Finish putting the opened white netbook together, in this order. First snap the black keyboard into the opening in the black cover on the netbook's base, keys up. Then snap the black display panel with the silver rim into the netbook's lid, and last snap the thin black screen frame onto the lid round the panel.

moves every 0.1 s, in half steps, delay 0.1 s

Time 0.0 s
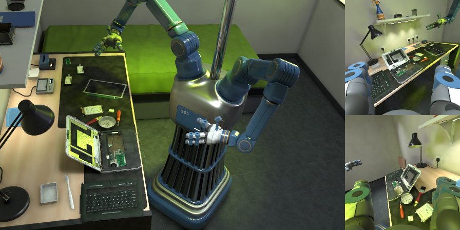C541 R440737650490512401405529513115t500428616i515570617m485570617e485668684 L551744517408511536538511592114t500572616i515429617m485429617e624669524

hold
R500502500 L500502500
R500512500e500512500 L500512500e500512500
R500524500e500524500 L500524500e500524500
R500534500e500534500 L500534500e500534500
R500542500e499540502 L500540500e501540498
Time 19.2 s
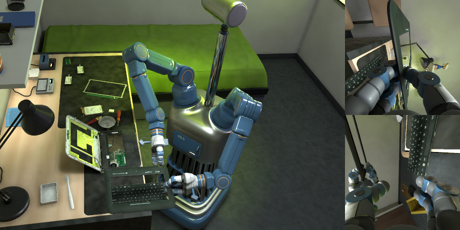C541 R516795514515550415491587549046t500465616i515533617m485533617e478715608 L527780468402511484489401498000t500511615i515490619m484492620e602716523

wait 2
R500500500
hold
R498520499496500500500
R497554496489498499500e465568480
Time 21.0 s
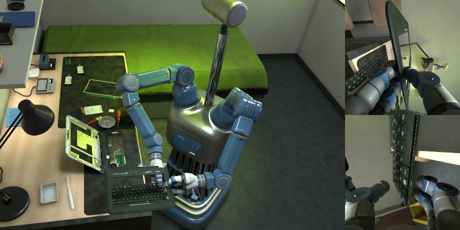C541 R517821500517537409493593537046t500465616i515533617m485533617e471750594 L527780468402511484489401498000t500511615i515490619m484492619e602716523

Rt500505500i500495500m500495500
hold
Rt500505500i500495500m500495500
Rt500505500i500495500m500495500
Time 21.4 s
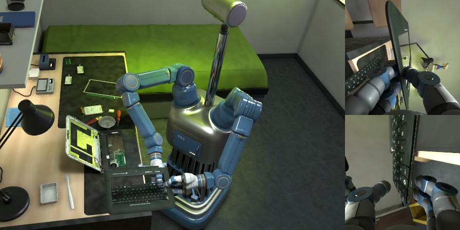C541 R517821500517537409493593537040t500468616i515531617m485531617e471750594 L527780468402511484489401498000t500511615i515490619m484492619e602716523

Rt500505500i500495500m500495500
Rt500505500i500495500m500495500
Rt500505500i500495500m500495500
Rt500505500i500495500m500495500
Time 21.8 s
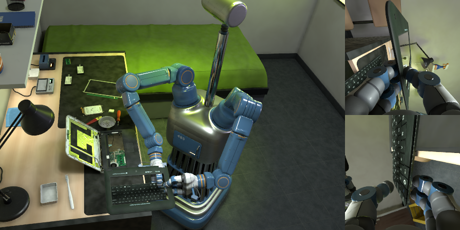C541 R517821500517537409493593537030t500473616i515526618m485526618e471750594 L527780468402511484489401498000t500511615i515490619m484492619e602716523

Rt500505500i500494500m500494500
Rt500505500i500494500m500494500
Rt500505500i500494500m500494500
Rt500505500i500494500m500494500
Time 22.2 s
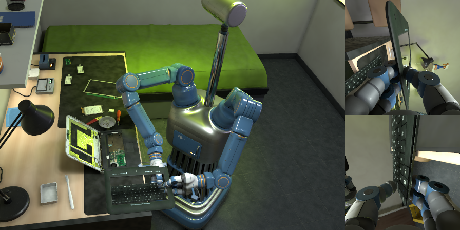C541 R517821500517537409493593537019t500479616i515520618m485520618e471750594 L527780468402511484489401498000t500511615i515490619m484492619e602716523

Rt500505500i500494500m500493500
Rt500506500i500492502m500492502
Rt500506499i500492501m500492501
Rt500506499i500492499m500492499
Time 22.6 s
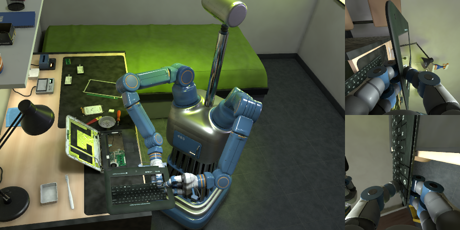C541 R517821500517537409493593537007t500484616i515514619m485514620e471750594 L527780468402511484489401498000t500511615i515490619m484492619e602716523

Rt500506500i500493498
Rt500508494i500492495m500491495
Rt500516486i500484489m500483489
Rt500522478i500477483m500477483
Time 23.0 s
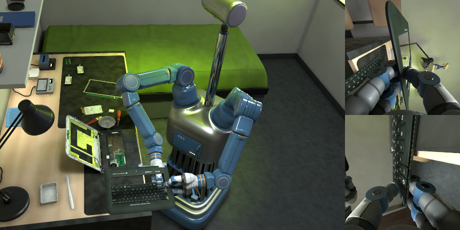C541 R517821500517537409493593536000t500488617i515510620m485510620e471750594 L527780468402511484489401498000t500511615i515490619m484492619e602716523

Rt500521481i500479485
Rm500479485
Ri500479485
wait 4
Lt499482487
hold
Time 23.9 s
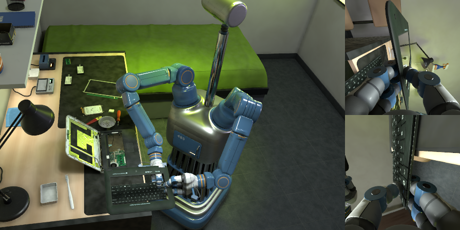C541 R517821500517537409493593537000t500490614i515509619m485509619e471750594 L527780468402511484489401498000t500511615i515490619m484492619e602716523

hold
hold
Lt499482486i502519488
R502496501
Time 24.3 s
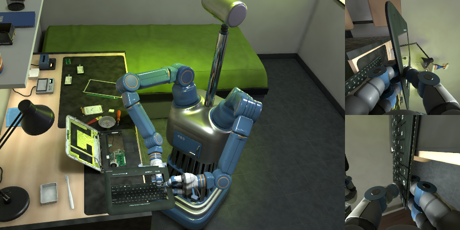C541 R517821500517537409493593537000t500490614i515509619m485509619e471750594 L527780468402511484489401498000t500511616i515490620m484493619e602716523

hold
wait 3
R500498500
R500488500494500499500
R502478501487500498500
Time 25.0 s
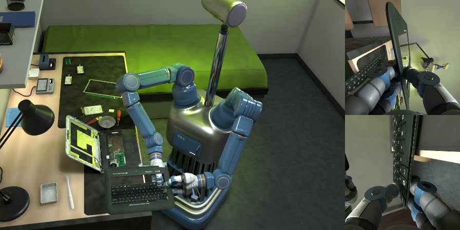C541 R517821500517537409493593537000t500490614i515509619m485508619e471749594 L527780468402511484489401498000t500511616i515490620m484493619e602716523

R502474501484500496500
R500470500484500496500
R499462502486500497500e495498511
R501454503487500500500
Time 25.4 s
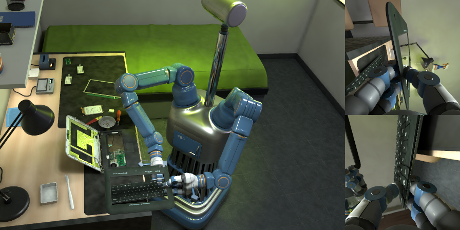C541 R517816500518527405496596527000t500490614i515509620m484508619e469752597 L527780468402511484489401498000t500511616i515490620m484493619e602716523

R502446501487500500500
R500446500489500499500
R500466500494500499500
Rt500520483i501477484m501480486
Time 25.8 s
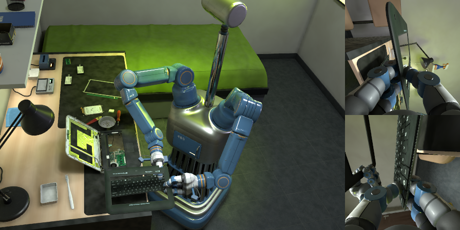C541 R517805500518519403497598518000t500490614i515509620m484508619e468748600 L527780468402511484489401498000t500511616i515490620m484493619e602717523

R500498500
hold
R499496506500502500500
R495482538508512497500
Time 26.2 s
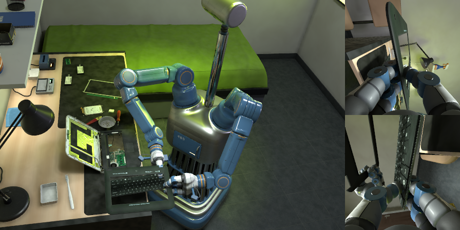C541 R517803500518518403497598517000t500489615i515509620m484507619e468748600 L527780468402511484489401498000t500511616i515490620m484493619e602717523

R488470570518526495500
R482466582521534493500
R479470579524536492500
R473476569523538494500
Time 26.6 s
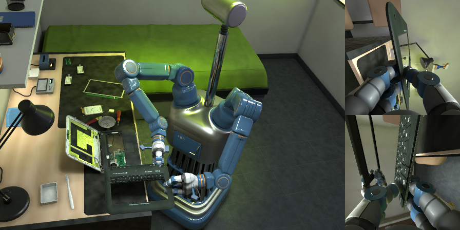C541 R515798512503527404504596527000t500489615i515509620m484507619e469735605 L527780468402511484490401498000t500511616i515490620m484493619e602717523

R470478561521540493500e534424512
R467482553521542493500t500520482i501477483m501482487
R465486548521542495500
R463492539518542495500 Lt499482486i502519487m502522484
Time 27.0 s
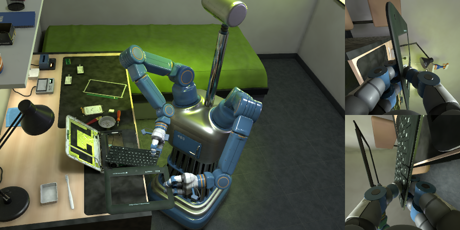C541 R508794526478543413520590540000t500489615i515509620m484507619e475718609 L527780468402511484490401498000t500511616i515490620m484493619e602716523

R460494531518544495500 L498500504t499482486
R457496523518544495500 L488512521t499482486
R455500518515544496500 L474526539499500497500t499482486
R452504512514544498500 L467532548t499482486
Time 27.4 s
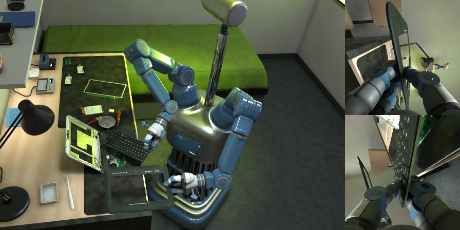C541 R500792533455556430537583542000t500489615i515509620m484507619e481711609 L526781470402511484490401498000t500511616i515490620m484493619e602716523

R451508505513544500500 L469532549497500496500t499482486
R449512495513544502500 L472532548497502496500t499482486
R447516489512544504500 L470532548500502496500t499482486
R442522478512546504500 L469534545t499482486e470508503
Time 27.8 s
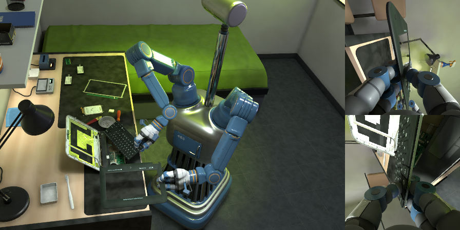C541 R489794534436562454550579536000t500489615i515509620m484507619e483712603 L519789481402513485487401500000t500511616i515490620m484493619e598717523

R440528468511544505500 L473536540499500497500t499482486
R449534468509536504500 L479538534499500497500t499482486
R460538473504526504500 L484542528499502497500t499482486
R477540484503512504500 L490544520499502497500t499482486
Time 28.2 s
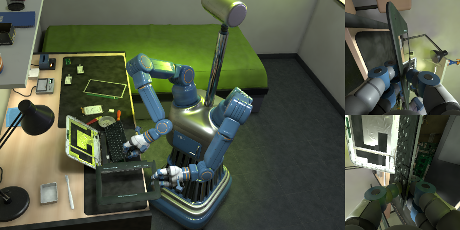C541 R477801528424563482558578524000t500489615i515509620m484507619e485722592 L513797489402516485484401500000t500511616i515490620m484493619e592720523

R489538495 L495548511499500497500t499482486i503519487
R497522501500500500500 L497550505501500498500t499482486
L499550502501500498500t499482486
R502500501 L500548500501500498500t499482486
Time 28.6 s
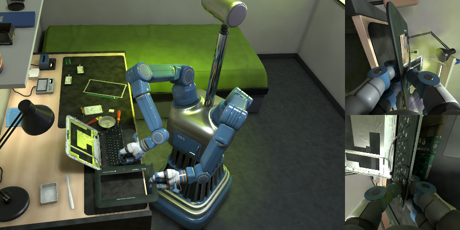C541 R473808526423562487559578522000t500489615i515509620m484507619e485729587 L512807492403518486482402500000t500511616i515490620m484493619e588727520

Ri502476482m501483488 L502544501501500498500t499482486
L502536501499500497500t499482486
R500498500 L500528500t499482486
L500522500t499482486
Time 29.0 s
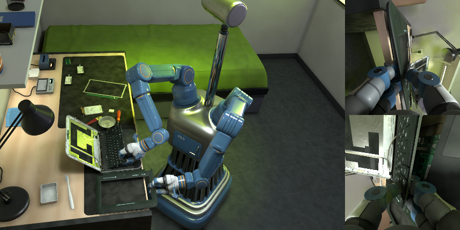C541 R473809525423562487559578522000t500489615i515509620m484507619e484729587 L512817492403519486480402500000t500511616i515490620m484493619e586735518

L502518501t499482486
L502512501t499482486
Lt499482486
Lt499482486
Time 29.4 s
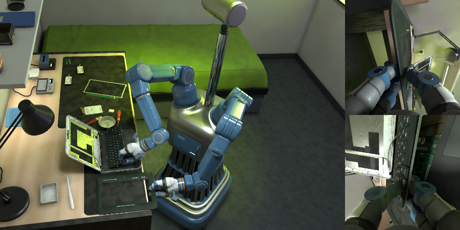C541 R473808525423562487559578522000t500489615i515509620m485507619e484729587 L512821492403520486480402500000t500511615i515490619m485492620e586738517

L500498500t499482486m502523483
Lt499482486
Lt499482486
R500502500501500503500 Lt499482486i502518488
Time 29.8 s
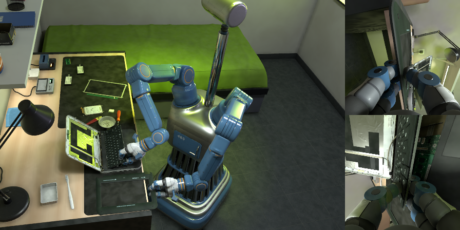C541 R473808525423562487559578522000t500489615i515509620m485507619e484729587 L512821492403520486480402500000t500511615i515490619m485492620e586738517

R499508502496500507500 Lt499482486
R497512501496502509500 L500500500503500499500t499482486
R497514501495502511500 Lt499482486m502524483
R498512499 L499498502500500500500t499482486
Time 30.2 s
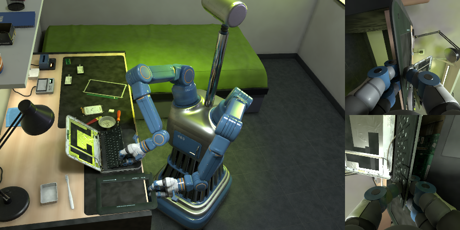C541 R473810526420559486556581520000t500489615i515509620m485507619e485731586 L512821492403520486480402499000t500511615i516490619m485492620e586738517

R499504502498500504500 Lt499482486
L502498501t499482486
Lt499482486
Lt499482486
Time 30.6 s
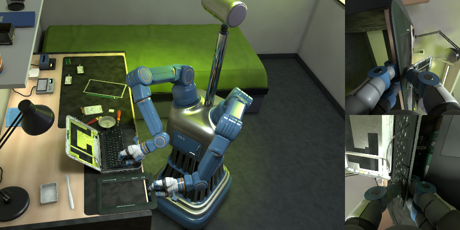C541 R472812526418556485553583518000t500489615i515509620m485507619e485732585 L511821492403520486480402499000t500511615i516490619m485492620e586738517

R500500500503500495500t499517486i501479485m501486492 Lt499482486
R502498501504500487500t499514489i502482488m501490494 Lt499482486i501517488
R502496501505500480500t499511492i502485491m501494496 Lt499482486
R502498501505500476500t499509494i502487493m501496498 Lt499482486
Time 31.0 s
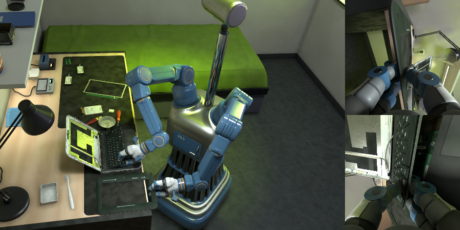C541 R472812525421560486557580519000t500489615i515509620m485507619e485732586 L512821492403520486480402499000t500511615i516490619m485492620e586738517

R502500501505500476500t500505497i501493497m501497499 Lt499482486
R502498501505500476500t500501500i500499500m500499500 Lt499482486
R502500501505500476500t500499500i500501497m500500497 Lt499482486
R502502501505500476500i500501496m500503497 Lt499482486
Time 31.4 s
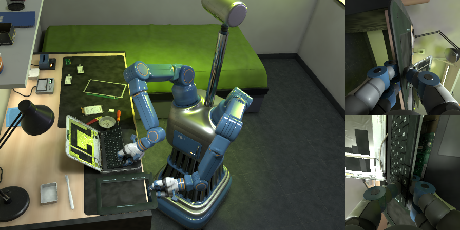C541 R473811525431571488568570521000t500488615i515511621m485509620e481729590 L512821492403520486480402499000t500511615i516490619m485492620e586738517

R502502501505500476500t500500499e481506520 Lt499482486
R502500501505500476500i500500497m500501497 Lt499482486
R502500501506500474500t500495499i500504497m500504497 Lt499482486
R504498502505500476500t500493501i500505498m500506498 Lt499482486
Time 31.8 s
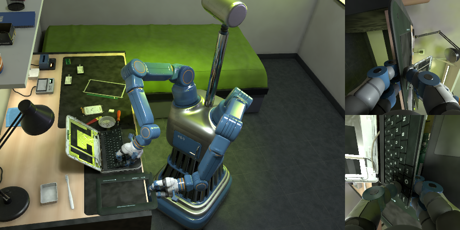C541 R473811526446584491580554524004t500487615i515514618m485513618e478730594 L512821492403520486480402499000t500511615i516490619m485492620e586738517

R504500502507500477500t500492501i500505498m500506499 Lt499482486
R504500502505500476500t500493501m500506499 Lt499482486
R504500502505500476500t500491500i500507499m500509499 Lt499482486
R505500503504500478500t500492500i500506499m500505501
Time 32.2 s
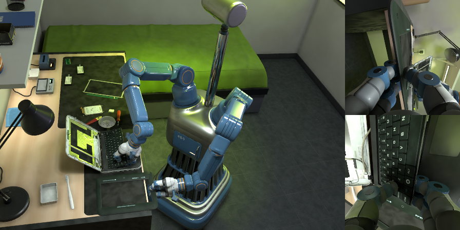C541 R474811526462592495589538526017t500479616i515520616m485519616e475731597 L512821492403520486480402499000t500511615i516490619m485492620e586738517

R506502501504500478500i500505500m500502502
R505502503505500476500t500499500i500503501m500503502
R504502502504500482500t500504499i500499500m500501500
Rt500508498i500496499m500499499
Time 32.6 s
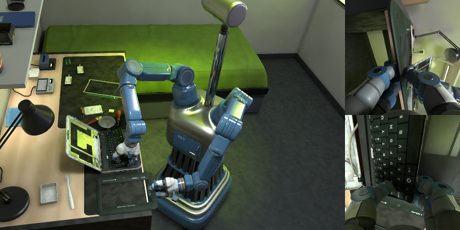C541 R475811526479598498594521527030t500472616i515526616m485523617e473734599 L512821492403520486480402499000t500511615i516490619m485492620e586738517

R502494501t500508498i500494499m500497498
R504478502
R502464501
R501458503501500498500
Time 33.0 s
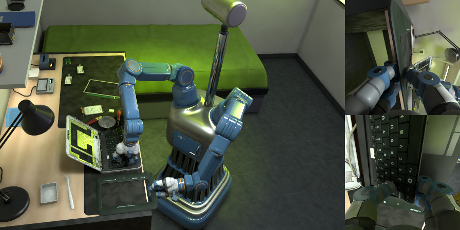C541 R475809526482598499595518527023t500477615i515523617m485523616e473733600 L512821492403520486480402499000t500511615i516490619m485492620e586738517

R499468502t500502499i500497499m500498500
hold
R500496500
Rt500501500m500499500
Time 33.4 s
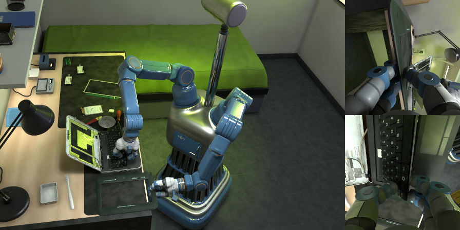C541 R475803526483598499595517527018t500480613i515520616m485521616e473730601 L512821492403520486480402499000t500511615i516490619m485492620e586738517

Rt500501500m500499500
Rt500495503i500503502m500502502
hold
Rt500488505i500511504m500510504 Lt499483486i501517489m502525482
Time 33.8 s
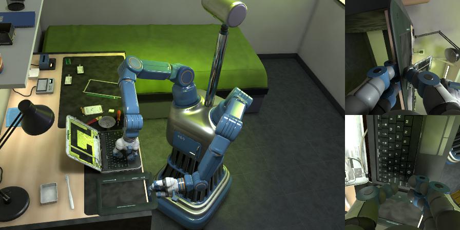C541 R475803526483598500595517527017t500480614i515520616m485521616e473730601 L512821492403520486480402499000t500511615i516490619m485492620e586738517

Rt500470505i500525505m500525505
Rt500449497i500549498m500548498
Rt500444484i500556487m500556487
Rt500457480i500543485
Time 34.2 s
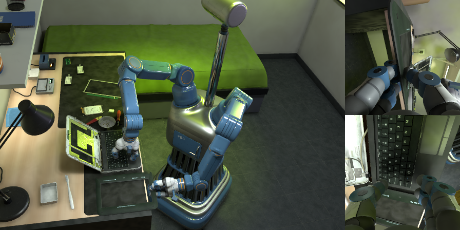C541 R475803526483598500595517527067t500453621i515543622m485543622e473730601 L512821492403520486480402499000t500511615i515491619m485493619e586738517

hold
Rt500488490i500516488m500514490
Ri500510492m500510492
hold
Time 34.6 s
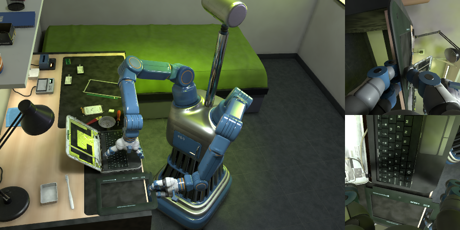C541 R475803526483598500595517527115t500413604i515584608m485584608e473730601 L512821492403520486480402499000t500511615i515491619m485493619e586738517

Rt500499499i500501500m500501499 Lt499483487i501515490m502523484
R496500509502482501500t500503504i500495505m500497503 Lt500491495i500508496m501512494
R488504523506454501500i500496504 Lt500501500i500500499m500499500
R483504534510438503500i500497502m500497502e480502532 Li500497499m500498499
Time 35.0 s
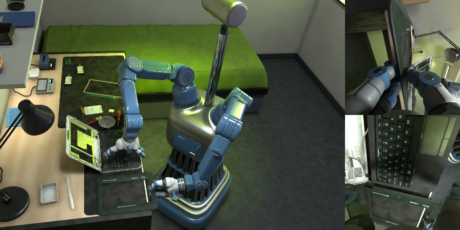C541 R474803527482598499593517532115t500411603i515589604m485589605e473730601 L512821492403520486480402499000t500512616i515490619m485493619e586738517

R483504534510434503500t500503502m500498501 Lt500501499i500495499m500496497
R481506533511434501500t500502502 Lt500502499i500496498m500495498
R481506533512434504500t500501500i500505495 Lt500503500m500495497
R483504534512432504500t500502502i500504496m500498501 Lt500510500i500491499m500487499
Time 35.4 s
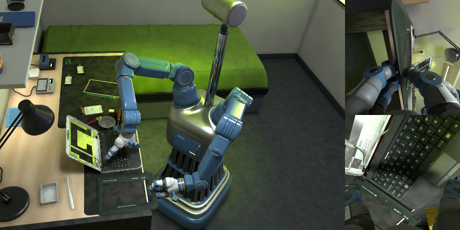C541 R471804533482598498571515569115t500415606i515585608m485586607e469730609 L512821492403520486480402499002t500513615i515488618m484490619e586738517

R483504534512432504500t500500501m500498502 Lt500513501i500488500m500486499
R482506536512434504500i500501499m500498502e486502538 Lm500489500
R480506535512434504500e486504538
R481506533512436504500e489500535 L508500502
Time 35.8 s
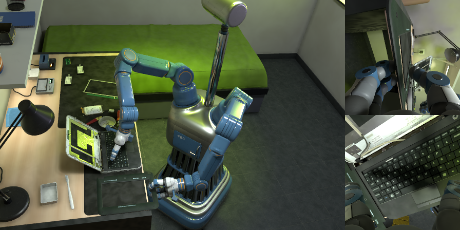C541 R467805540480598497528509596115t500416607i515586608m485585608e466730616 L512821492403520486480402499021t500523616i515480617m484479617e586738517

R485508530510442503500e491500531 L522498504t500501500
R491520522508458502500e490510520 L532500507
R495532511504480502500t500501501i500506495 L534500508
R499530502t500503502i500504496m500498502 L524490505
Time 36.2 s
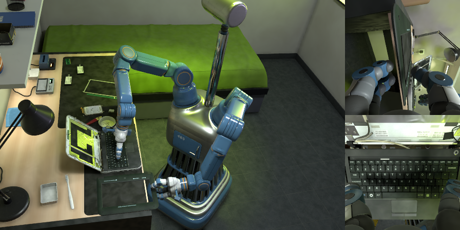C541 R463808548480598495480501598115t500416607i515585609m485583609e464730623 L516821493403520486480402499029t500527616i515475617m484475617e588737517

R500514500500500500500t500500499i500501499m500499500 L512476504
Rt500499499m500500499 L502466501
Ri500500499m500501499 L499466502
L494474499e495478511
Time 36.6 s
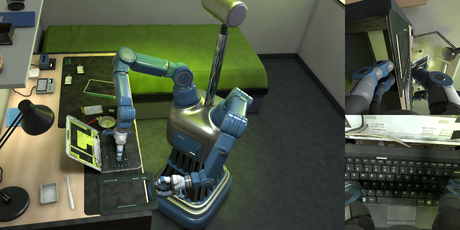C541 R463812548480598495478500598115t500417608i515585608m485582610e463732622 L519817494403520486480402499030t500527616i515475617m484475617e590733517

L481488497
Ri500505495 L473496496
Rt500502502m500498502 L473500496
Rt500504503i500504496m500496502 L474498494
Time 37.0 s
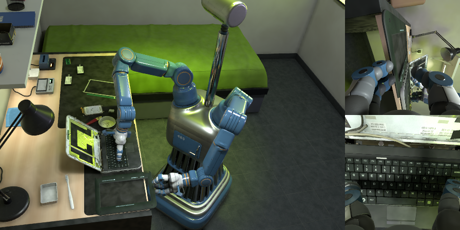C541 R463812548480598495478500598115t500416607i515584609m485584609e463732622 L516814493403520486480402499030t500527616i515474617m484475617e589730519

Rt500505504i500502498m500495503 L475498497
Ri500500499 L475498497
Rt500497498i500498501m500503498 L476500495
L494496499
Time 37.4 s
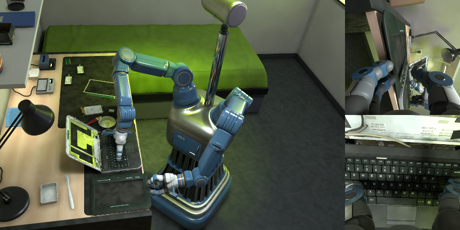C541 R463812548480598495478500598115t500420610i515585609m485580611e463732622 L510814492403520486480402499030t500527616i515474618m484475617e586732519

L526488506
R502498501 L547478510
Ri500501498 L551470510
Ri500501499 L551456510
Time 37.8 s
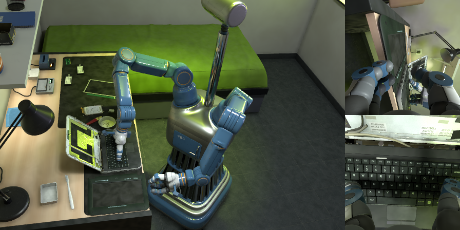C541 R463812548480598495478500598115t500416608i515581612m485583609e463732622 L513811493403520486480402499030t500527616i515474617m484475617e588729520

L548442511
L548434511
Ri500501499 L548432511
Ri500504496 L535450506
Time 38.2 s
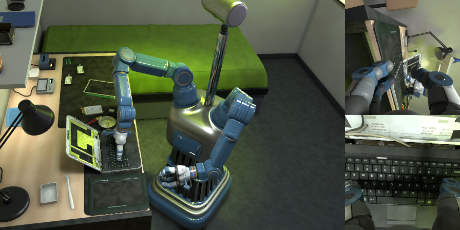C541 R463812548480598495478500598115t500416607i515579613m485583609e463732622 L524800495403520485480402499030t500527616i515474617m484475617e597717524

Ri500501499 L514478503
Ri500505496
Ri500501499
Ri500505496
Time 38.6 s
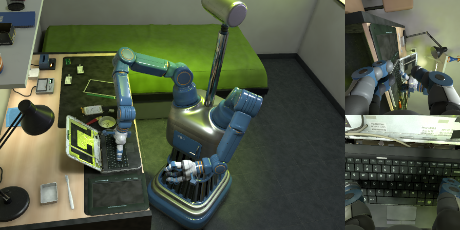C541 R463812548480598495478500598115t500416607i515578614m485583609e463732622 L529793495403520486480402499030t500527616i515474617m484475617e602711527

Ri500501499
Ri500505496
Ri500501499
Ri500505496
Ri500501499
Ri500506495
Ri500501499
Ri500506495
Ri500501499
Ri500505496
Ri500501499
Ri500505496
Ri500501499
Ri500505496
Ri500501499
Ri500506495
hold
Ri500506495
Ri500501499
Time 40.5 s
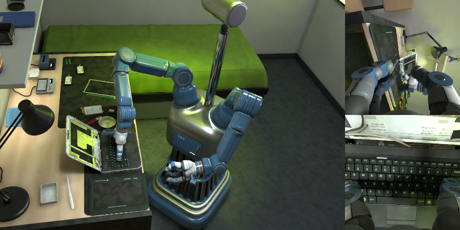C541 R463812548480598495478500598115t500416607i515580612m485583609e463732622 L529793496403520486480402499030t500527616i515474617m484475617e602712527

Ri500501499
hold
R500504500i500501499
R500508500i500505496
R502512501i500506495
R501512503i500506495
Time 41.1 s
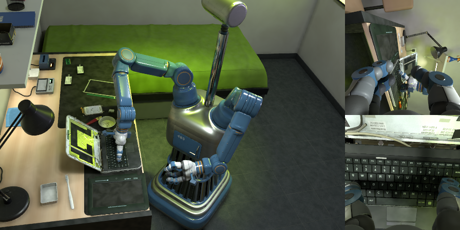C541 R463813548480598495478500598115t500416607i515577614m485583609e463733622 L529793496403520486480402499030t500527616i515474617m484475617e602712527

R497508501i500501498
R491506500i500501499
R488504501
R487504503i500505495m500498502
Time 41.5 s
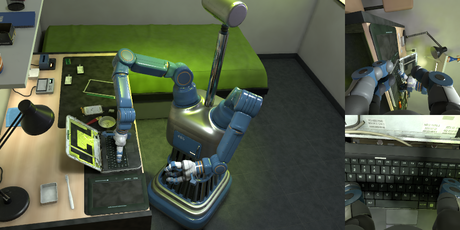C541 R463814548480598496478500598115t500416607i515579613m485585608e463734621 L529793496403520486480402499030t500527616i515474617m484475617e602712527

R490504502i500506494
Ri500507494m500497503
Ri500502498
Ri500501498m501497502
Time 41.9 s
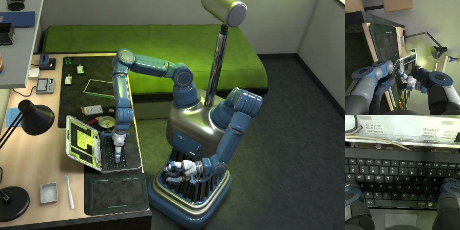C541 R461815548480598496478500598115t500416607i515581611m484585609e463734622 L529793496403520486480402499030t500527616i515474617m484475617e602712527

Rm501498501
R499508502i500501499
R500516500m501497501
R500522500i500504496
R499526502i500505496m500495503
